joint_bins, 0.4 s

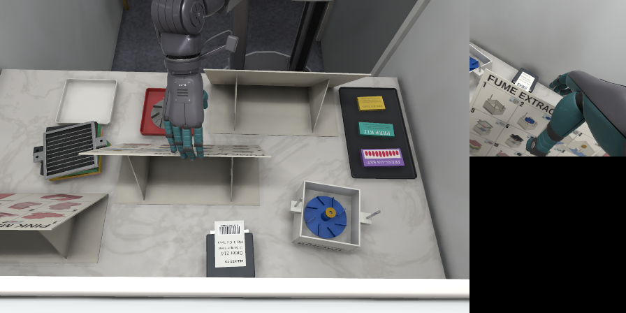R joints 31 103 186 19 -73 -23, 713 -312 313, -2 11 -99, 99 -12 -3, 93, tips 15 -11 120, 21 107 117, 4 109 121, -12 111 117, -29 106 95. Torso joints 704. Base. Camera 1032 -267 902, -40 4 -92, 3 100 3

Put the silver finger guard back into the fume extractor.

157 127 162 149 111 96 255 128 128 128 128 128 128 128 127 128 128 128 128 128 128 128 128 128 128 128
